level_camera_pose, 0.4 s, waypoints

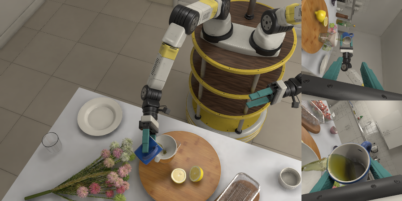R -81 1210 582, -5 22 -97, -24 -95 -20, 77. L 360 1149 781, -95 0 -32, 0 -100 0, 50. Camera 1437, -5 82 57, 100 6 0
R480802395495522403476405480077 L590787445405500468500400500050

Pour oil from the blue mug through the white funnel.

R480801396494517402481403484067 L590787445405500468500400501050
